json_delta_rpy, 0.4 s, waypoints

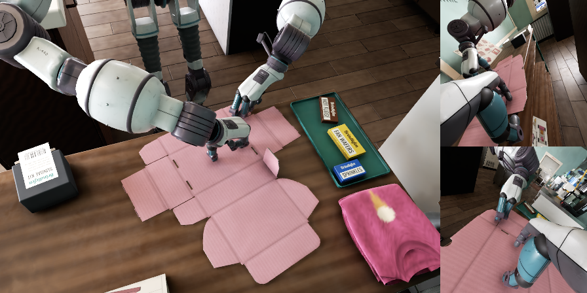R 651 -54 23, 1 1 -100, -10 99 1, 46, tips 22 12 153, 21 102 155, 8 54 91. L 531 64 -1, 6 -13 -99, -39 91 -14, 24, tips 24 -27 133, 25 -89 135, 9 -54 93. Base. Camera 1097 -327 835, -48 26 -84, 42 91 4

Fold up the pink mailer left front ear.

{"right": {"position": {"x": -1.8, "y": -1.9, "z": -17.7}, "rotation": {"roll": -0.7, "pitch": 0.4, "yaw": -0.2}, "thumb": {"thumb_x": -0.8, "thumb_y": 0.3, "thumb_z": 0.2}, "index": {"index_x": 0.0, "index_y": 1.9, "index_z": 0.4}, "middle": {"middle_x": 0.0, "middle_y": 0.0, "middle_z": -0.5}}, "left": {"position": {"x": 2.1, "y": -9.8, "z": -2.0}, "rotation": {"roll": 1.2, "pitch": 0.7, "yaw": 0.0}, "thumb": {"thumb_x": -0.1, "thumb_y": 0.0, "thumb_z": -0.1}, "index": {"index_x": -0.1, "index_y": -0.7, "index_z": 0.2}, "middle": {"middle_x": 0.0, "middle_y": -0.2, "middle_z": -0.3}}, "base": {"forward": -0.5, "left": 0.0, "turn_left": 0.0}}
